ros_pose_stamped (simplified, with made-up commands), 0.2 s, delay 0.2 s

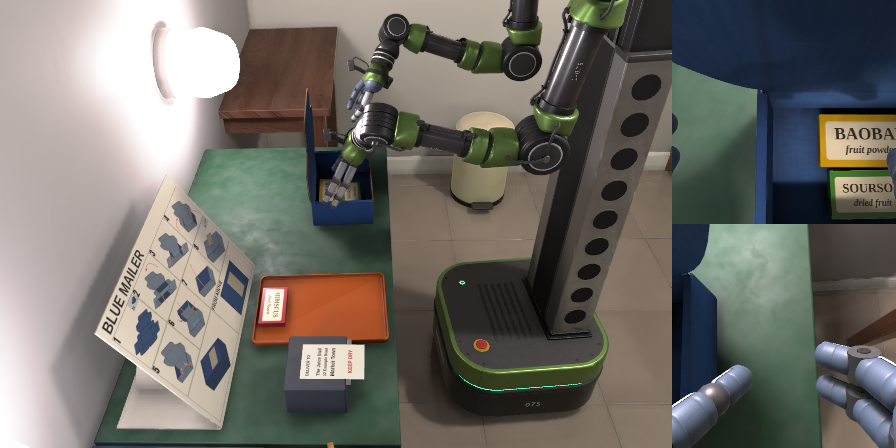R 493 -202 136, 50 -2 -87, -5 -100 0, 39, tips 0 -29 145, 12 28 146, -12 28 147. L 569 99 114, 49 -3 -87, -14 -99 -4, 126, tips 0 75 145, 12 -74 147, -12 -74 147. Base. Camera 591 1269 953, -1 -77 -64, -100 6 -5
right_pose: {position: {x: 0.4930, y: -0.2019, z: 0.1360}, orientation: {x: 0.966, y: -0.022, z: 0.258, w: 0.005}}
right_gripper: {position: 0.0394}
right_thumb: {thumb_x: 0.0000, thumb_y: -0.0289, thumb_z: 0.1450}
right_index: {index_x: 0.0115, index_y: 0.0276, index_z: 0.1461}
right_middle: {middle_x: -0.0115, middle_y: 0.0276, middle_z: 0.1469}
left_pose: {position: {x: 0.5689, y: 0.0989, z: 0.1139}, orientation: {x: -0.964, y: 0.072, z: -0.256, w: 0.002}}
left_gripper: {position: 0.1261}
left_thumb: {thumb_x: 0.0000, thumb_y: 0.0754, thumb_z: 0.1453}
left_index: {index_x: 0.0115, index_y: -0.0739, index_z: 0.1470}
left_middle: {middle_x: -0.0115, middle_y: -0.0742, middle_z: 0.1465}
base: {forward: 0.0000, left: 0.0000, turn_left: 0.000}

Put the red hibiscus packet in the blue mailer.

right_pose: {position: {x: 0.4932, y: -0.2019, z: 0.1360}, orientation: {x: 0.966, y: -0.022, z: 0.258, w: 0.005}}
right_gripper: {position: 0.0393}
right_thumb: {thumb_x: 0.0000, thumb_y: -0.0290, thumb_z: 0.1450}
right_index: {index_x: 0.0115, index_y: 0.0277, index_z: 0.1461}
right_middle: {middle_x: -0.0115, middle_y: 0.0275, middle_z: 0.1470}
left_pose: {position: {x: 0.5873, y: 0.2330, z: 0.1076}, orientation: {x: -0.953, y: 0.073, z: -0.293, w: 0.006}}
left_thumb: {thumb_x: 0.0000, thumb_y: 0.0753, thumb_z: 0.1454}
left_index: {index_x: 0.0115, index_y: -0.0732, index_z: 0.1472}
left_middle: {middle_x: -0.0115, middle_y: -0.0742, middle_z: 0.1466}
base: {forward: 0.0000, left: -0.0001, turn_left: 0.000}
